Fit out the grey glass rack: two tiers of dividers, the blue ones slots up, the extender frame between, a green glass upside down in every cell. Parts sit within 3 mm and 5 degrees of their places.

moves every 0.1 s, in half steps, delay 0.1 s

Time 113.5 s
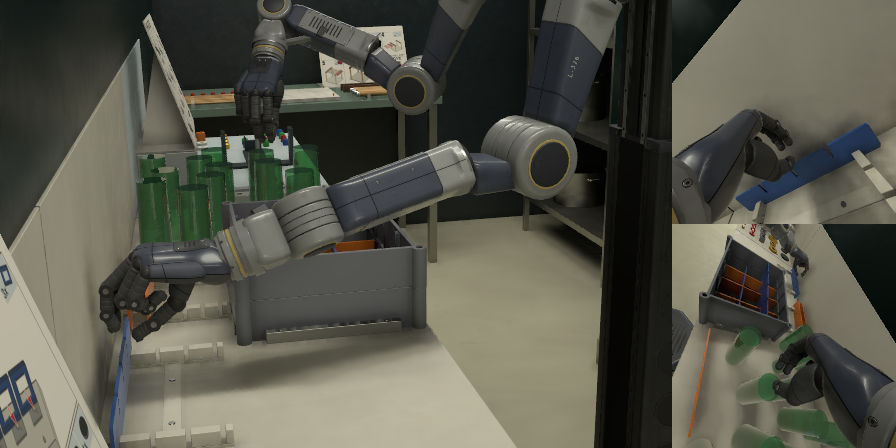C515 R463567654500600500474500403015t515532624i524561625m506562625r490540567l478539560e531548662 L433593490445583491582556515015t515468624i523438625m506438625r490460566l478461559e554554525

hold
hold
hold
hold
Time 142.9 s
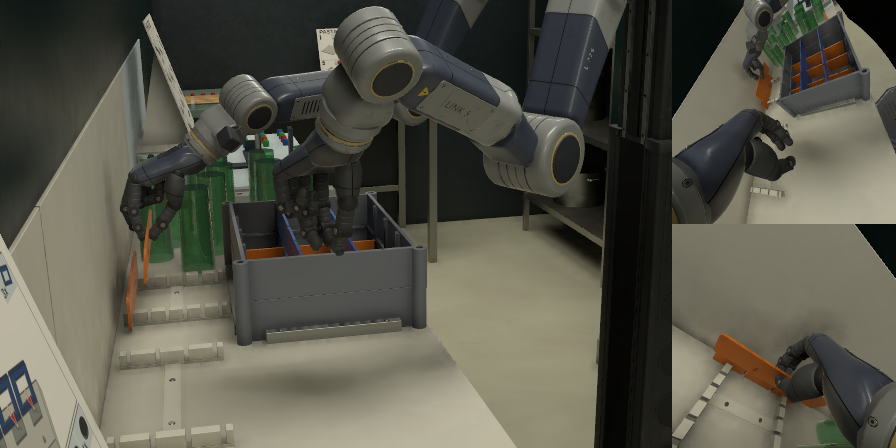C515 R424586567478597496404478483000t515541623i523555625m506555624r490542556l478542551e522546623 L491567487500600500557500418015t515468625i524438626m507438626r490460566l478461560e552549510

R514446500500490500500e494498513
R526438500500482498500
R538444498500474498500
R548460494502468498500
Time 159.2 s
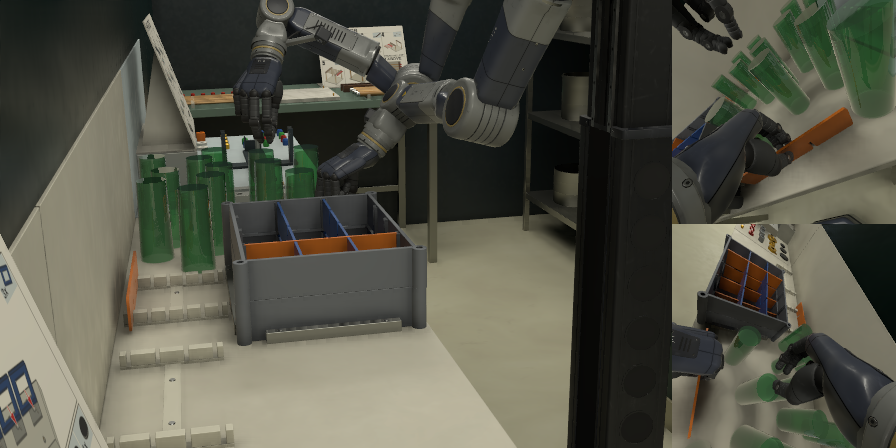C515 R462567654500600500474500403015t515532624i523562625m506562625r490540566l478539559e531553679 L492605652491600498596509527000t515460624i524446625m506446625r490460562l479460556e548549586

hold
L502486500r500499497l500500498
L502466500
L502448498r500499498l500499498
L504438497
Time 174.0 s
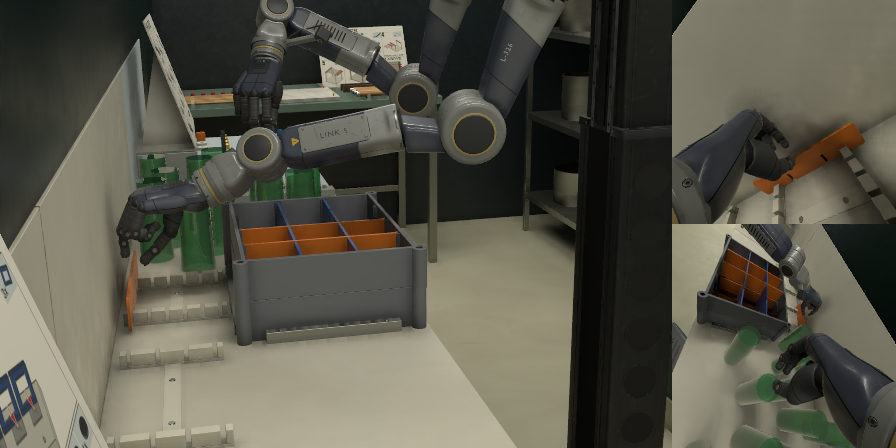C515 R462567654500600500474500403015t515532624i523562625m506562625r490540566l478539559e531553679 L419595566457590493589544515006t515468624i516438625m506456574r490460566l478461560e542551568

hold
L502498500
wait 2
L498510498
L492522499500498500500
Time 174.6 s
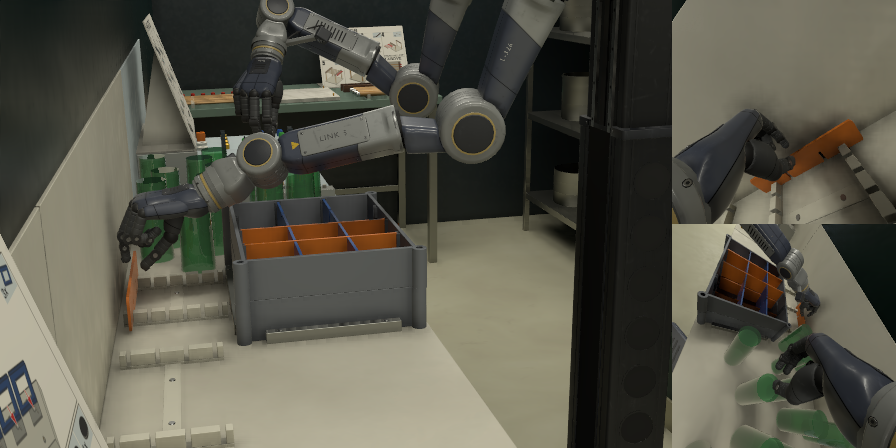C515 R462567654500600500474500403015t515532624i523562625m506562625r490540566l478539559e531553679 L419596566457590493589544515006t515468624i516438625m506456574r490460566l478461560e542551568

L494528499
L500526500
L504522497
L504518499t500495500i500504500
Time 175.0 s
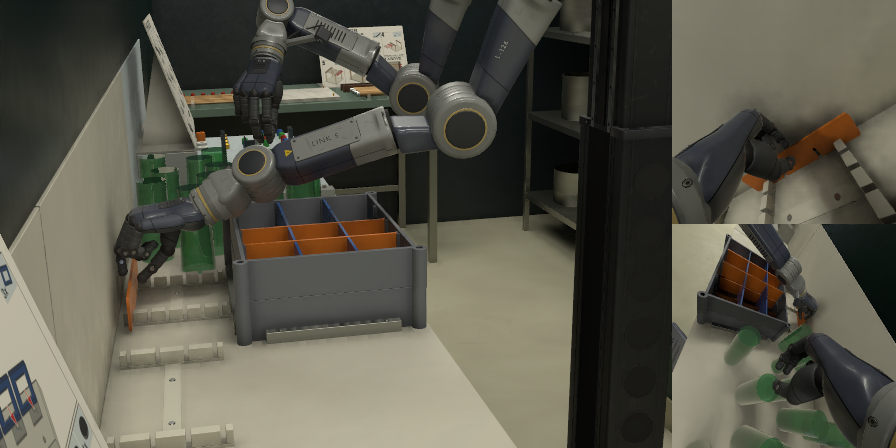C515 R462567654500600500474500403015t515532624i523562625m506562625r490540566l478539559e531553679 L417602566457590492589544516006t515468624i516438625m506456574r490460566l478461560e539549570

L504510499
Lt500498500
L502498498500500498500t500495498i501505498r500500499l501500499
Lt500499500i500502500r500500501l501500500
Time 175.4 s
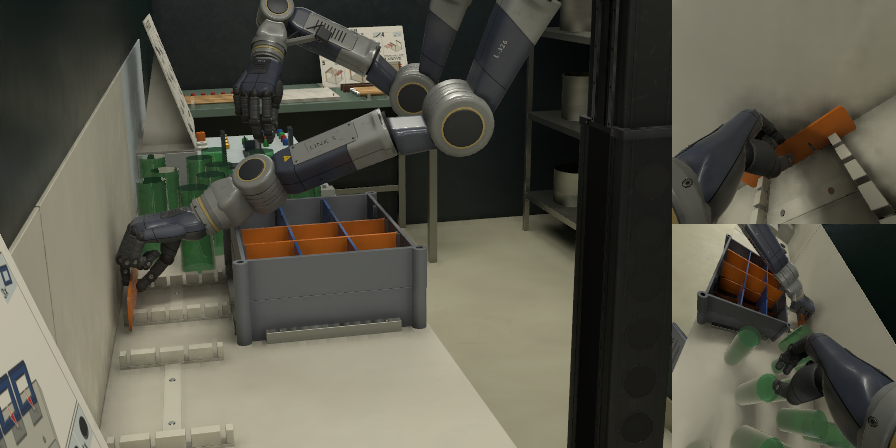C515 R462567654500600500474500403015t515532624i523562625m506562625r490540566l478539559e531553679 L417605566457590492589544516000t515464624i516442625m506456574r490460566l478461560e538548570

L502496498500500498500t501495499i501505499m500500499r500500499l500500499
Lt501490497i502510497m500500497r500500497l500500497
Lt501486494i502514494
Lt501489496i502510496m500500497r500500497
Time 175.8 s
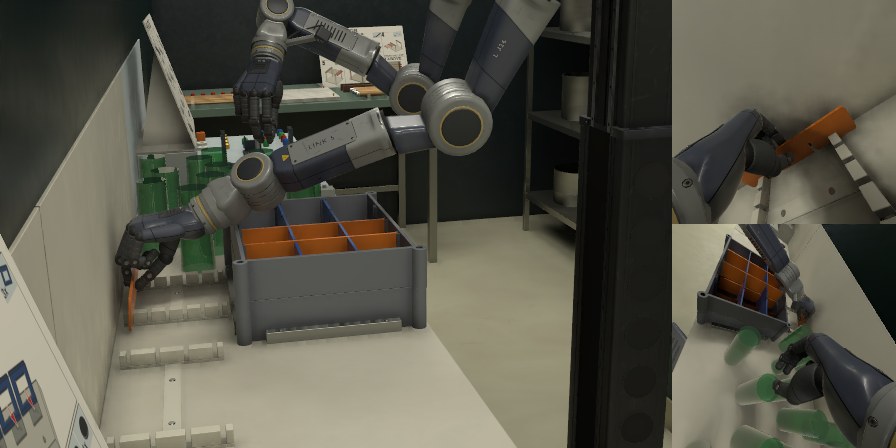C515 R462567654500600500474500403015t515532624i523562625m506562625r490540566l478539559e531553679 L417605566458591492589542516000t516461624i517445625m506456573r490460565l479461558e537548570

Lt501487495i502512495m500500497r500500497l501499498
Lt501486495m500500497l501499498
L502498500t501485495i502513495m500500497r500500497l501499498
Lm500500497l500500498
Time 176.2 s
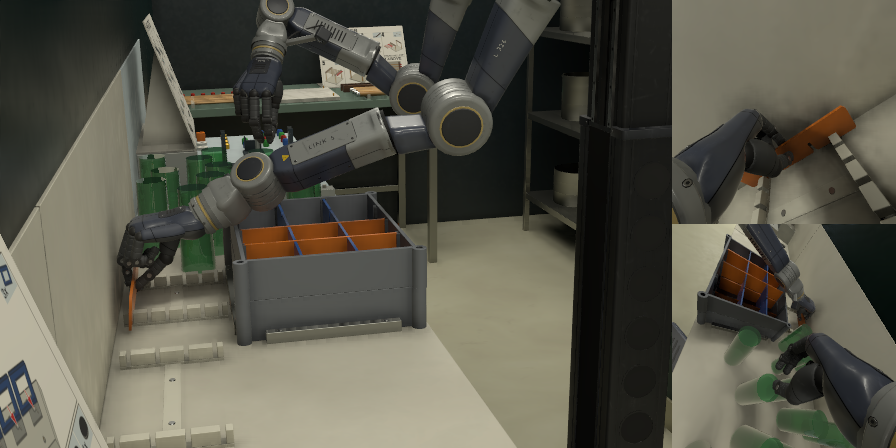C515 R462567654500600500474500403015t515532624i523562625m506562625r490540566l478539559e531553679 L417605566458591492589542516000t515460623i516446624m506456569r490460561l479460555e537548570

Lm500500497r500499497l500500498
hold
Lm500500497r500499498l500499498
hold
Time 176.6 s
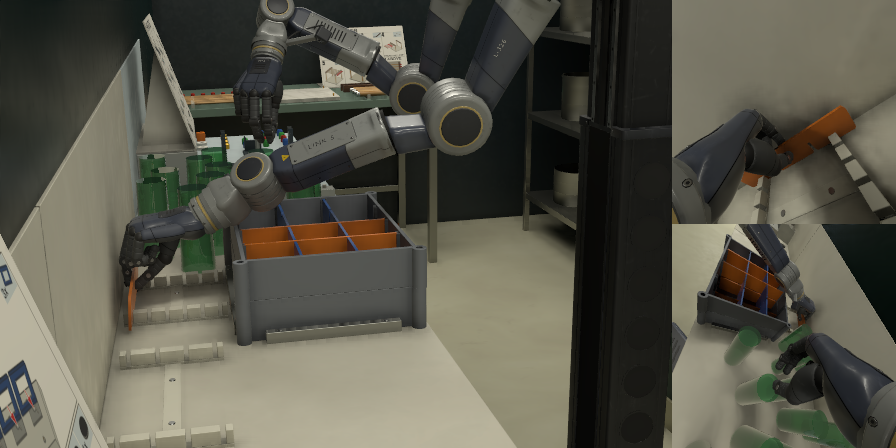C515 R462567654500600500474500403015t515532624i523562625m506562625r490540566l478539559e531553679 L417605566458591492589542516000t515460624i516446625m507456565r490459558l479459553e537548570

hold
L504496497m500499499r499499499
hold
hold
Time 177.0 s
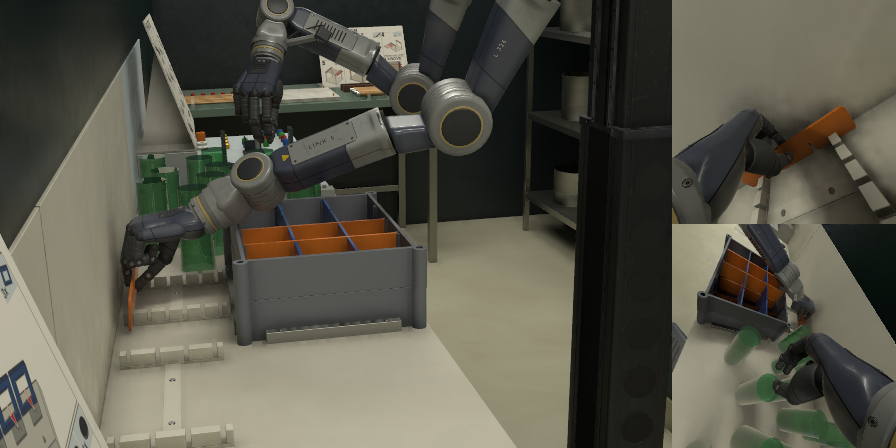C515 R462567654500600500474500403015t515532624i523562625m506562625r490540566l478539559e531553679 L417605566458591492589542516000t515460624i516446625m507455563r490458556l478459551e537548570

L502496498
hold
L502494498
L504480497
L506464497
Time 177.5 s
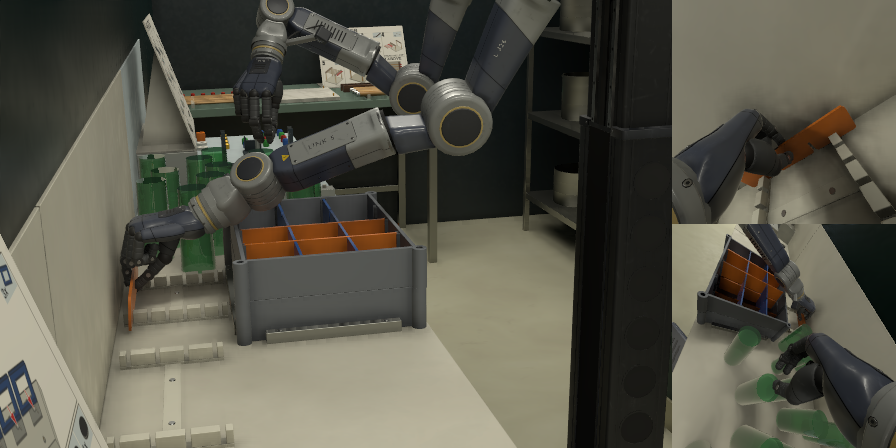C515 R462567654500600500474500403015t515532624i523562625m506562625r490540566l478539559e531553679 L417604566458591492589542515000t515460624i516446625m507455563r490458556l478458551e537548570

L510444500
L514432502
L517440503
L514456502
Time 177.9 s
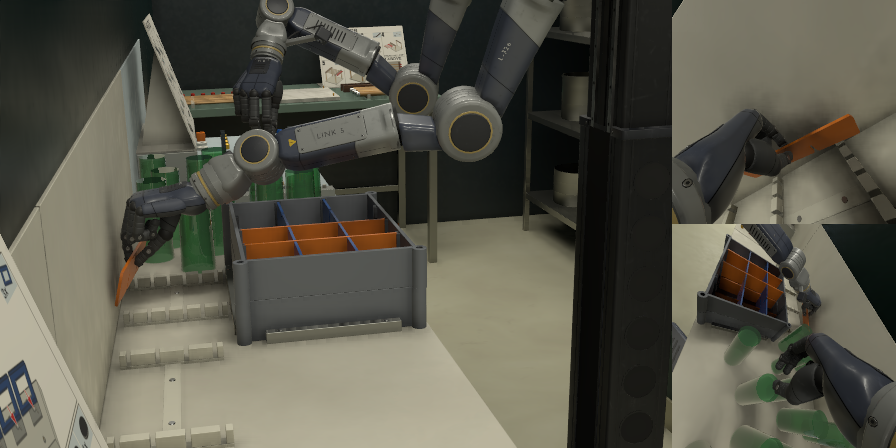C515 R462567654500600500474500403015t515532624i523562625m506562625r490540566l478539559e531553679 L419594566458590492589543516000t514459623i516446625m507455563r490458556l478458551e542551569

L508476501
Lt503487495r500499499
hold
hold
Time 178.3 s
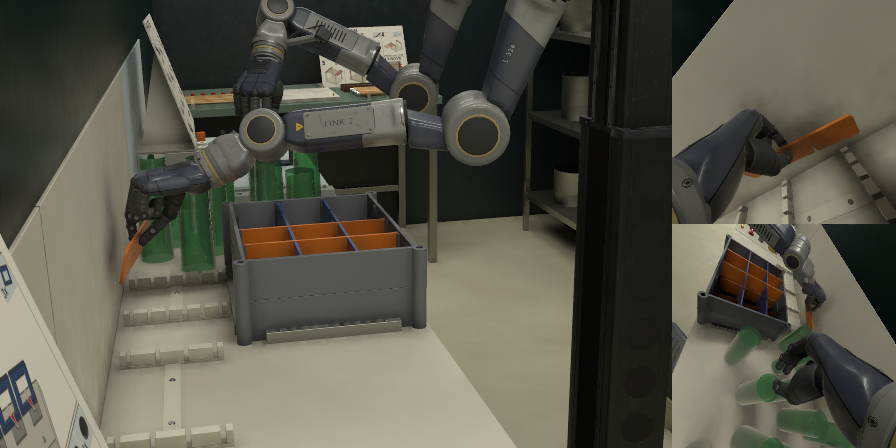C515 R462567654500600500474500403015t515532624i523562625m506562625r490540566l478539559e531553679 L420588566458591492589542515000t515459623i516446625m507455563r490458556l478458551e544552568

L502482500
L504462499500502500500
L512438502500508498500
L523422504502514498500
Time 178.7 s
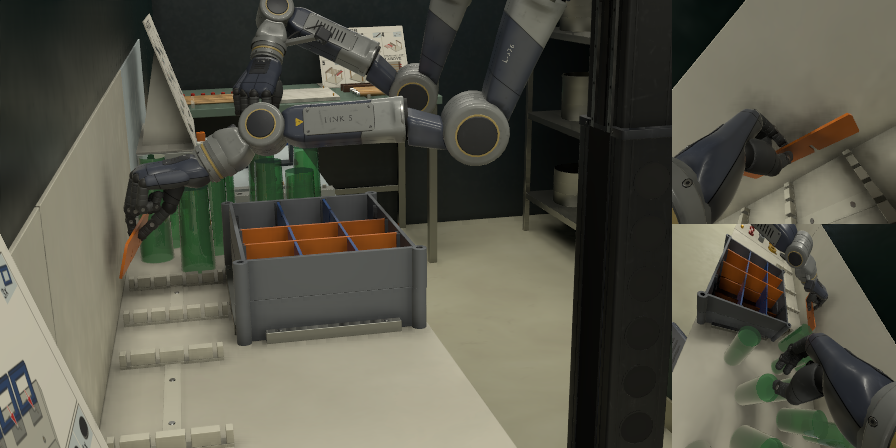C515 R462567654500600500474500403015t515532624i523562625m506562625r490540566l478539559e531553679 L420584566458591492589542515000t515459623i516446625m507455563r490457556l478458551e544552568

L534422511501522496500
L545436513501528494500
L549454516501534494500
L552468518501536494500
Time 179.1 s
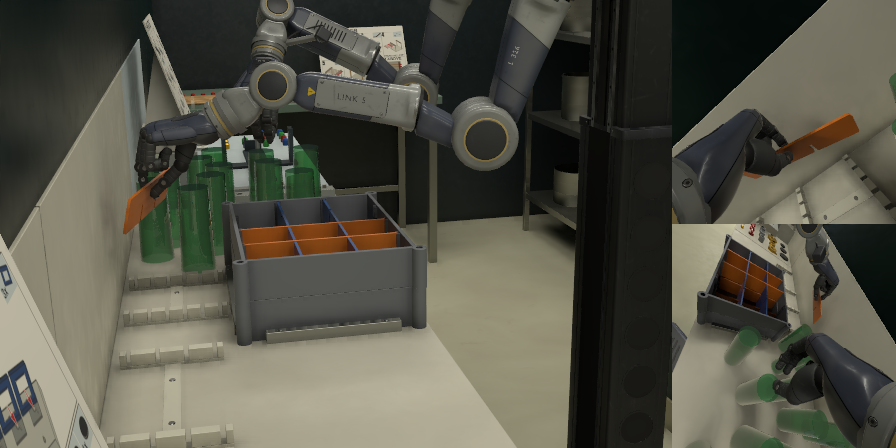C515 R462567654500600500474500403015t515532624i523562625m506562625r490540566l478539559e531553679 L427569568461592499592540502000t515459623i516446625m507455563r490457556l478458551e546553564

L552478518499536494500
L552486518499536494500
L552492518499536494500
L552496520499536494500
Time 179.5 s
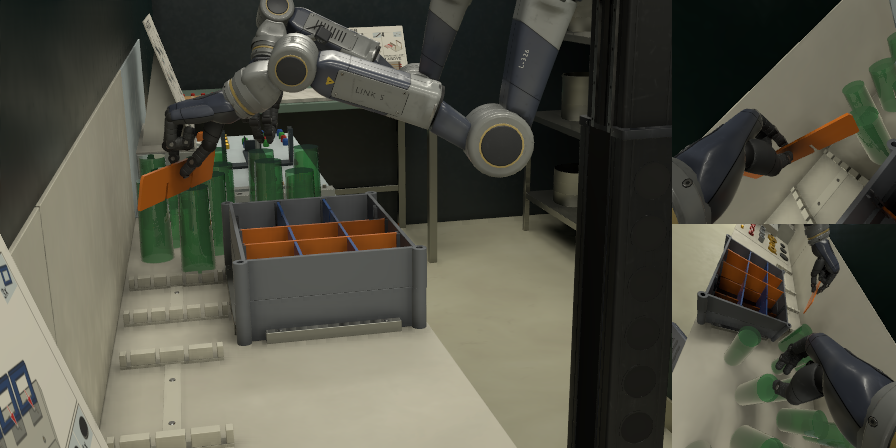C515 R462567654500600500474500403015t515532624i523562625m506562625r490540566l478539559e531553679 L438564573465593508590536477000t515459623i516446625m507455563r490457556l478458551e550555560

L552498518499536494500
L552500518499536494500
L552500518499536494500
L552500518497536492500
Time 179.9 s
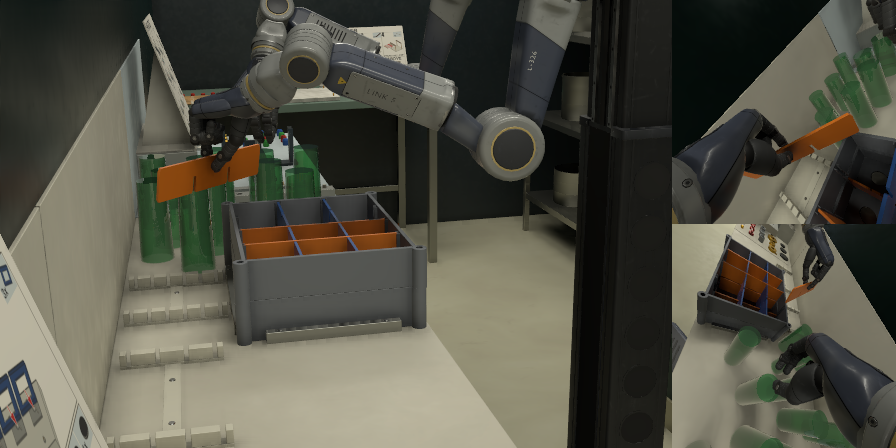C515 R462567654500600500474500403015t515532624i523562625m506562625r490540566l478539559e531553679 L449563577472595515582532453000t515459623i516446625m507455563r490457556l478458551e553556558

L552500518497536492500
L552500518497536494500
L552500520497534494500
L550498520497534494500
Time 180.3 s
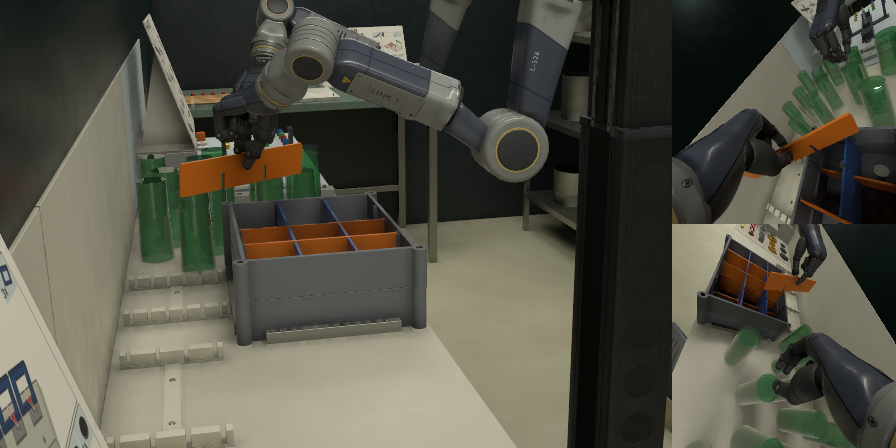C515 R462567654500600500474500403015t515532624i523562625m506562625r490540566l478539559e531553679 L460563582481596519567527431000t515459623i516446625m507455563r490457556l478458551e554556557

L550498520495536495500t504487495
L550500518495536497500
L550506518495534497500
L547512517495532497500
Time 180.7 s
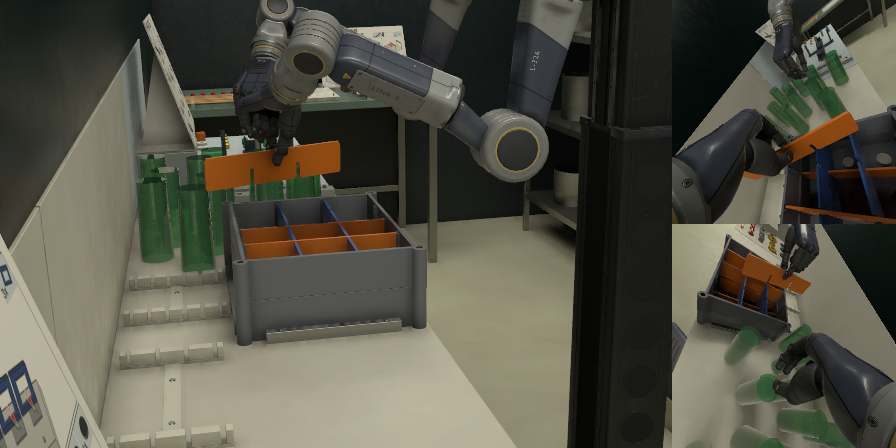C515 R462567654500600500474500403015t515532624i523562625m506562625r490540566l478539559e531553679 L471563586489597520548523415000t515460624i516446625m507455563r490457556l478458551e554556556

L539524516497528496500
L533538513497522496500
L522542509498512498500
L511536502500506500500
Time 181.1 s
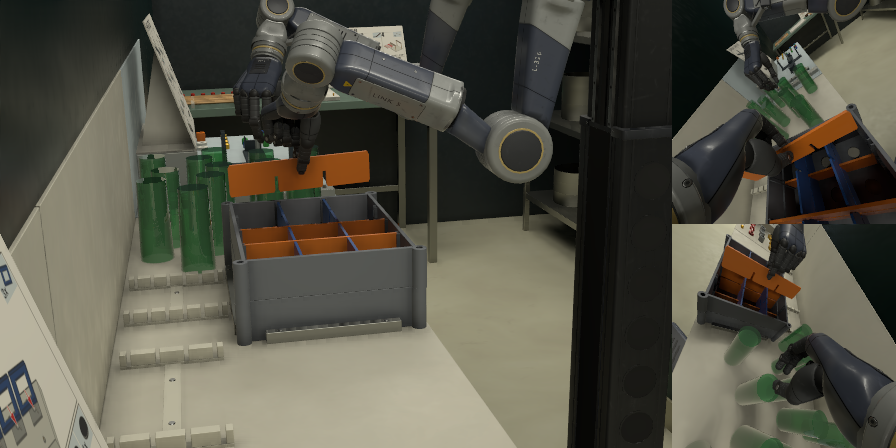C515 R462567654500600500474500403015t515532624i523562625m506562625r490540566l478539559e531553679 L480569590495598519529520406000t516460624i516446625m507455563r490457556l478458551e555556556

L504520499500502500500
hold
hold
hold
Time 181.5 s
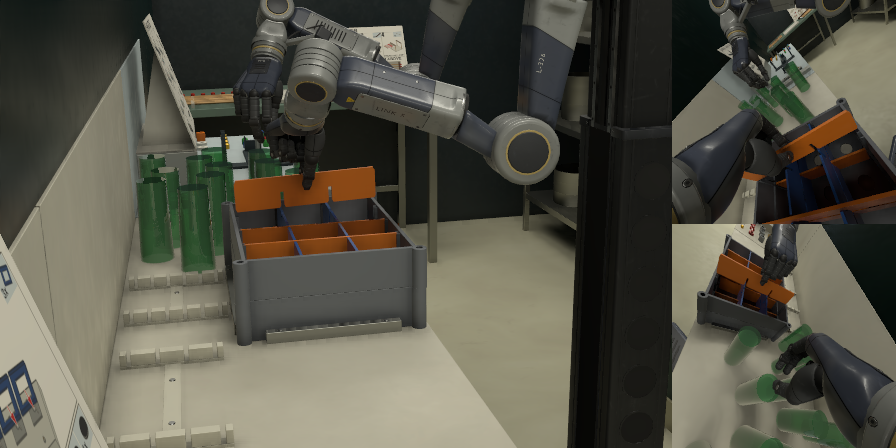C515 R462567654500600500474500403015t515532624i523562625m506562625r490540566l478539559e531553679 L481574590495598519527519406000t516460624i516446625m507455563r490457556l478458551e557557556

L502498502498502498500
L502498502495508497500
L500498502495510495500
L500500500
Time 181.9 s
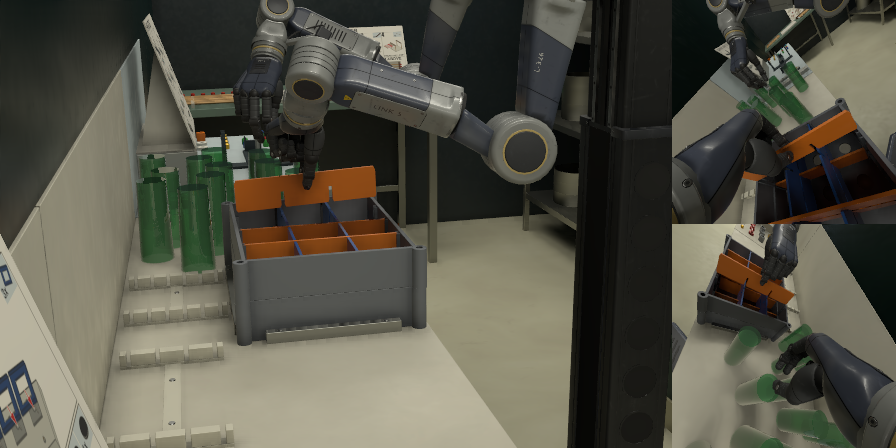C515 R462567654500600500474500403015t515532624i523562625m506562625r490540566l478539559e531553679 L481574590497598517525517405000t516460624i516446625m507455563r490457556l478458551e556557556

L500502498501500496500
L502506498502500498500
L502508500
L502510500
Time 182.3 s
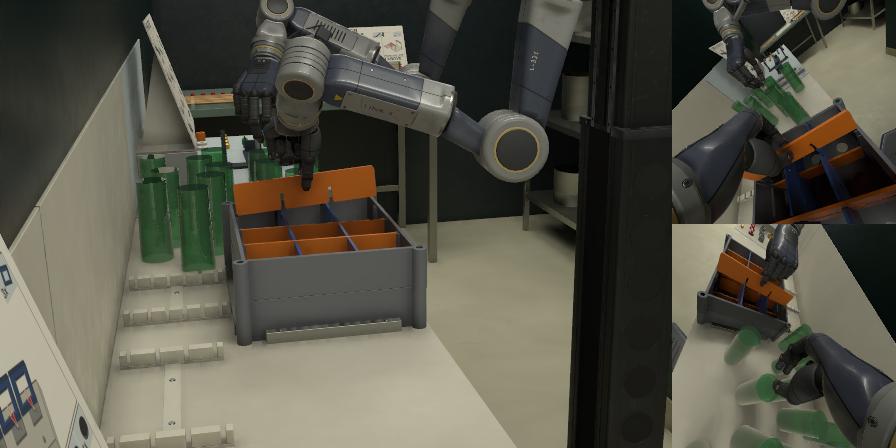C515 R462567654500600500474500403015t515532624i523562625m506562625r490540566l478539559e531553679 L481575590500599517523516404000t516460624i516446625m507455563r490457556l478458551e554556556

L500508500
L500506498
L502504500499500504500
L504504499497500509500
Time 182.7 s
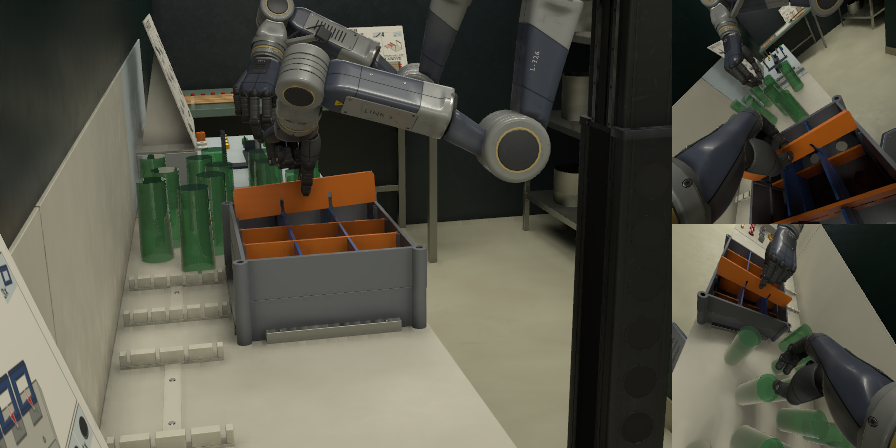C515 R462567654500600500474500403015t515532624i523562625m506562625r490540566l478539559e531553679 L480577590500599517523516404000t516460624i516446625m507455563r490457556l478458551e554556556

L506504501497500509500
L508506499499500506500
L506508499501500504500
L504510499
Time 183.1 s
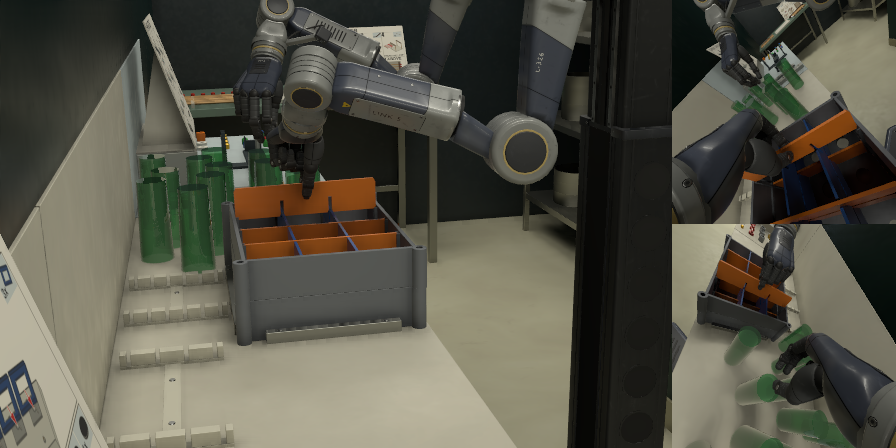C515 R462567654500600500474500403015t515532624i523562625m506562625r490540566l478539559e531553679 L481578590495599515522516404000t516460624i516446625m507455563r490457556l478458551e557557556

L502508500
L502504500
hold
hold
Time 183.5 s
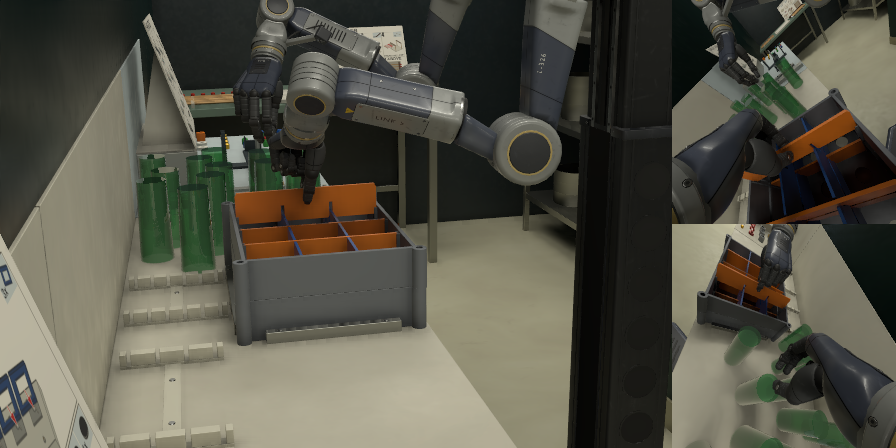C515 R462567654500600500474500403015t515532624i523562625m506562625r490540566l478539559e531553679 L481580590494599516522516404000t516460624i516446625m507455563r490457556l478458551e558557557

hold
L502514500
L502528500
L504534499
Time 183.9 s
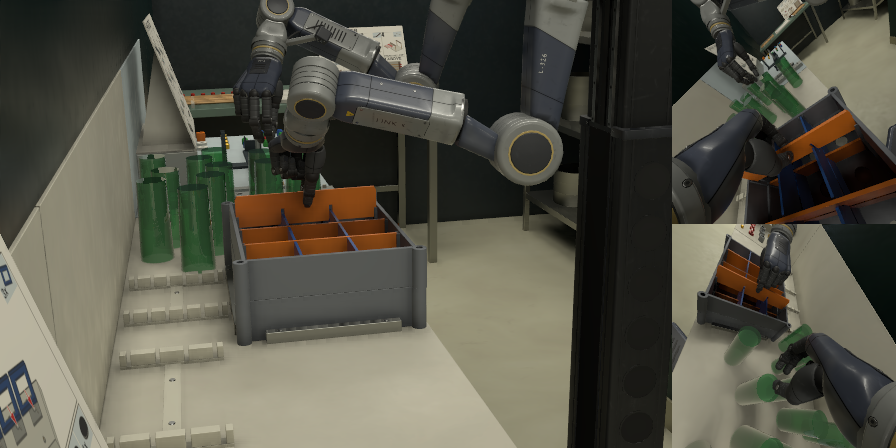C515 R462567654500600500474500403015t515532624i523562625m506562625r490540566l478539559e531553679 L481582590495599516522516404000t516460624i516446625m507455563r490457556l478458551e559557557

L502532500
L502526500
L502518500
L504508499
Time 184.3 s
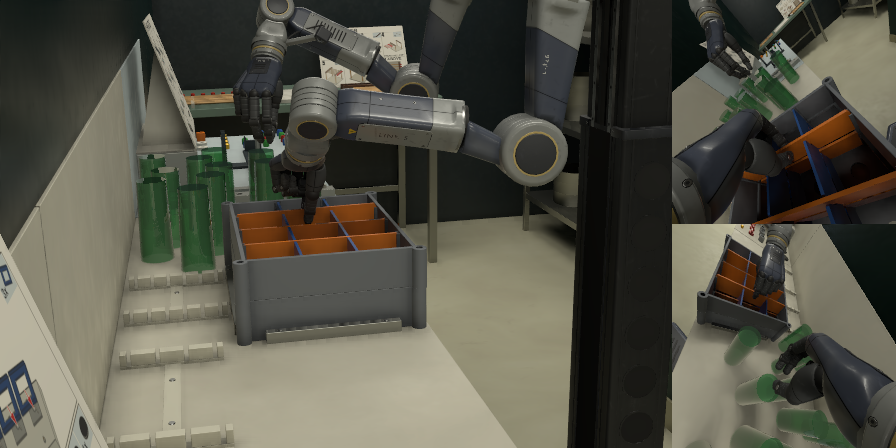C515 R462567654500600500474500403015t515532624i523562625m506562625r490540566l478539559e531553679 L481588590495599516522516404000t516460624i516446625m507455563r490457556l478458551e560558557

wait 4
L502500500
hold
hold
R499486494 Lt501493497i501507497
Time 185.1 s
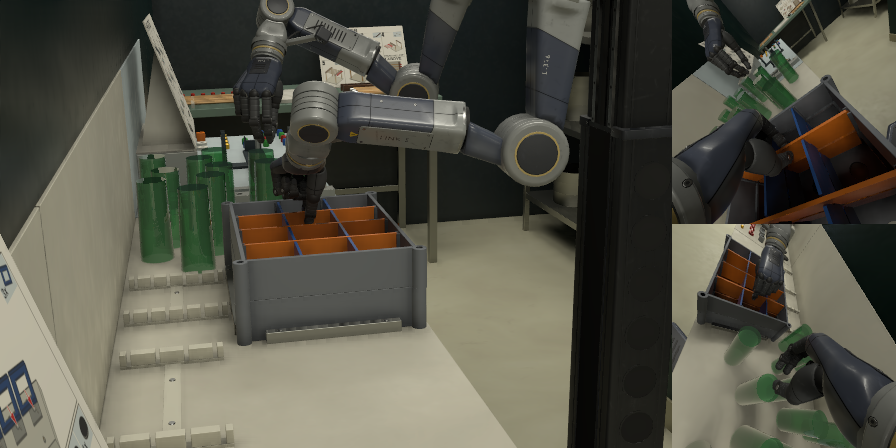C515 R462567654500600500474500403015t515532624i523562625m506562625r490540566l478539559e531553679 L481589590494599516522516404000t516460624i516446625m507455563r490457556l478458551e561558557

R494476487t500495500i500504500m500504500 Lt501500500i500501500
R478478467500502500500t500487500i500513500m500512500 Lt500501500i500498500
R465490447t500480500i500520500m500520500 Lt500502500i499497500
R451496427500504500500t500481500i500518500m500518500 L500502498t500503500i499496500
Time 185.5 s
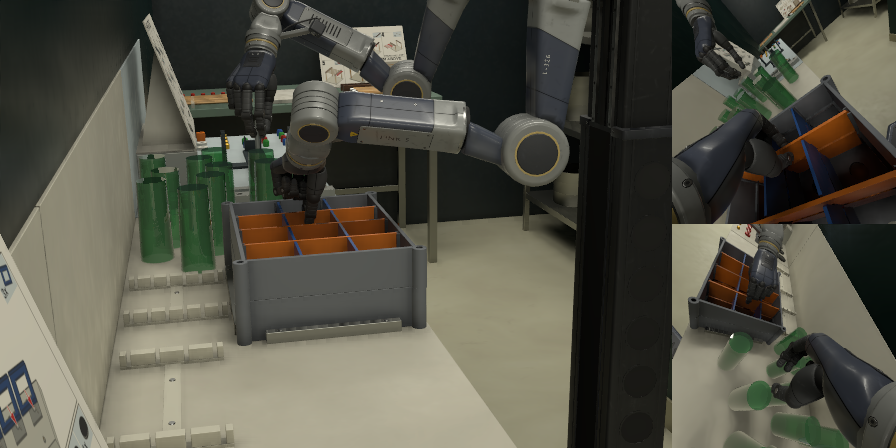C515 R458563649500600500473500404032t515524625i523571625m506570625r490540566l478539559e528551679 L481589590494599515522516404000t515461624i516444625m507455563r490457556l478458551e561558557

R444498416t500488500 L500498498t500504500
R441498410500504502500 L502476500t500504500i499497500m500501503r500501502l500501502
R441498410500506502500 L504450497500498502500t500503500i500498500m500502504r500501503l501503503
R441498410498506502500 L504426489t500503500i500498500m500501507r500502507l501502505
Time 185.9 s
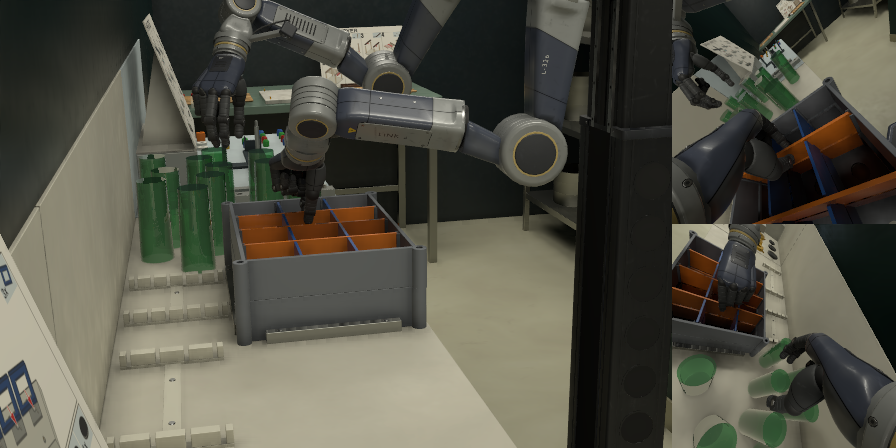C515 R446563631501600501470501404062t515508625i523585625m506585625r490540566l478539559e517546675 L481586590494599515522516404003t515466624i516440625m507456565r490458557l478459552e560558557

R441498410498504502500 L504410477500498500500
R441498412498504502500 L506414452498496498500r500500503l500500502
R443502414498506502500 L510430427495492497500m500500502r500500502l500500502
R454514429 L513456407495490497500m499500502r500500502
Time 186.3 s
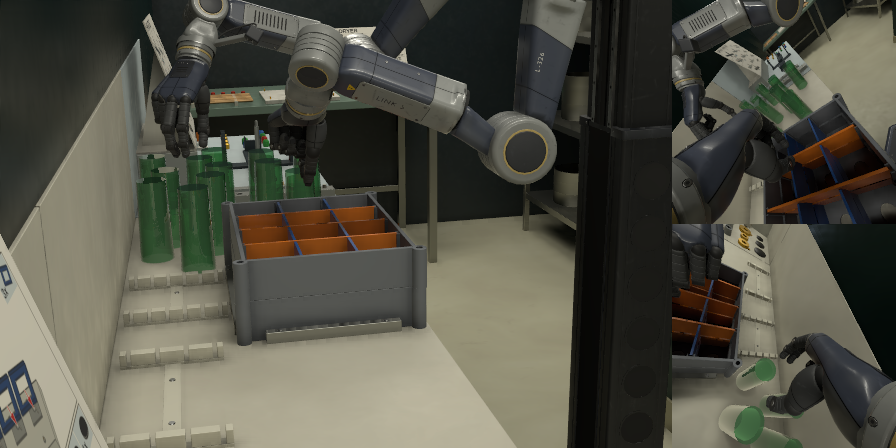C515 R432563612501600500467500405062t515508625i523585625m506585625r490540566l478539559e506538667 L482568583493599514525515404006t515468624i516439625m507456570r490460563l478461557e556557555

R465528449500502502500 L513478394496490499500m499500502r500500502l501500502
R481534473500502502500 L514490390496490499500m500500502r500500502
R494534489 L514496390495490497500m500500502l500500501
R500522498 L514500390495490497500l500500501
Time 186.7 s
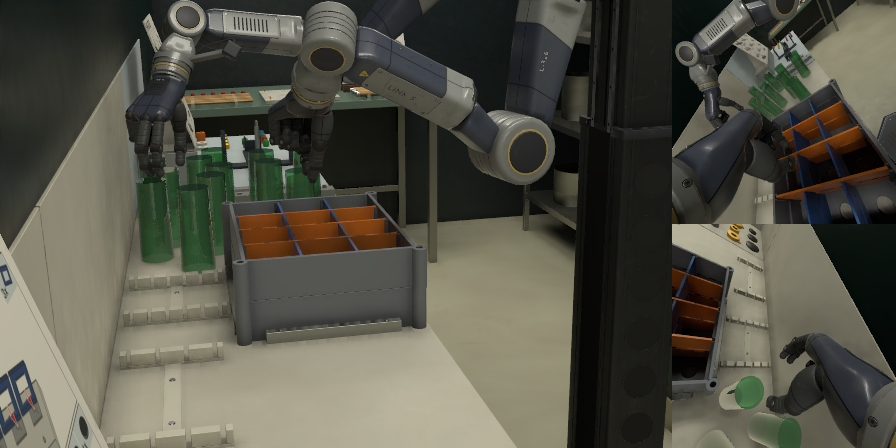C515 R425569602501600500466501406062t515508625i523585625m506585625r490540566l478539559e500531659 L484564559494599511533512406006t515468624i516439625m506457573r490460565l479461559e554555551

L512500391495490497500
L512498391495488497500e491486447
L512500391493488497500e503482433
L514500390493488497500e505480430
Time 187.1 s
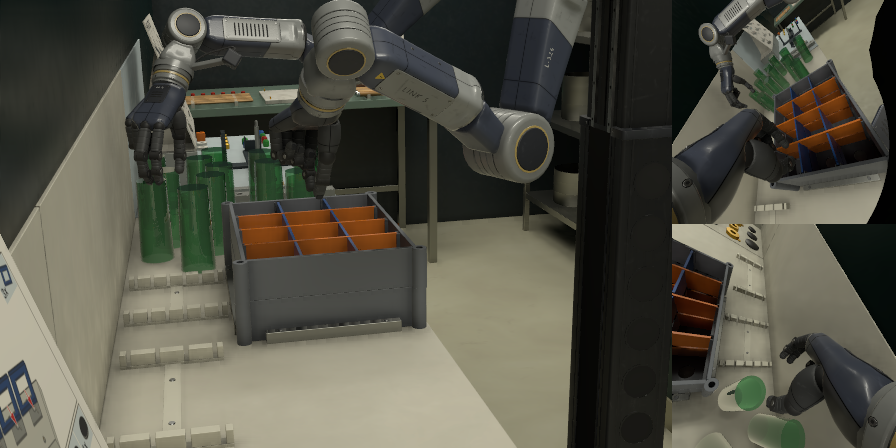C515 R425571602500600500465500406062t515508625i523585625m506585625r490540566l478539559e500532659 L487564535495600508541509409006t515468624i516439625m506457574r490460566l479461560e551553543

L514498390495490497500e501476435
L515498392495490497500e500472437
L513498393495488497500e507466432
L513498393495488497500e514462425
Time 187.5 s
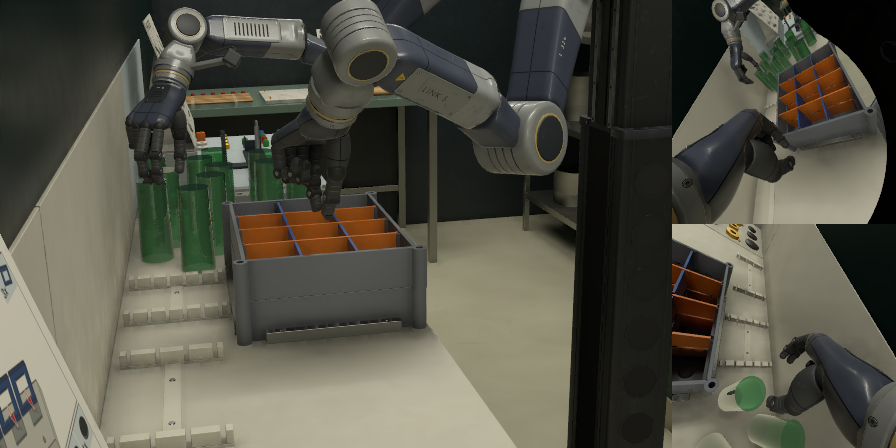C515 R425571602500600500465500406062t515508625i523585625m506585625r490540566l478539559e500532659 L489564511497600504549505413006t515468624i516439625m506457574r490460566l479461560e552548529

L513498393493488497500e507458432
L513498405494490499500
L509500421496492499500
L506510450498494498500
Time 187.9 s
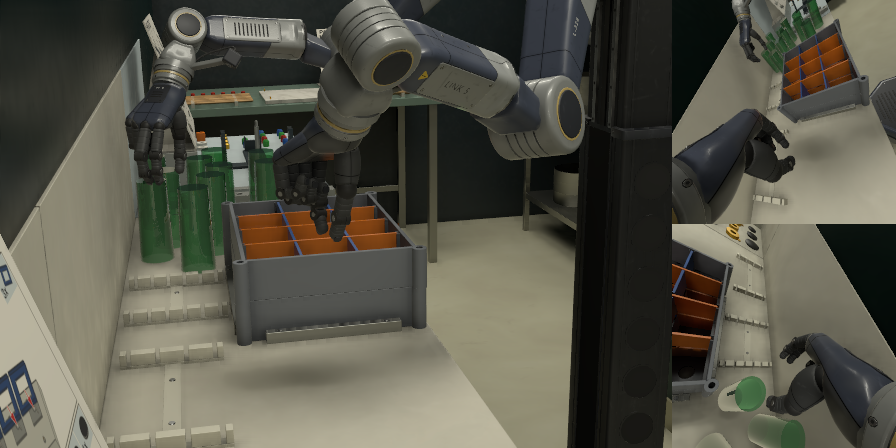C515 R425571602500600500465500406062t515508625i523585625m506585625r490540566l478539559e500532659 L492564488499600501556501417006t515468624i516439625m506457574r490460566l479461560e554540515

L504518477
L503512493
L502502500
hold
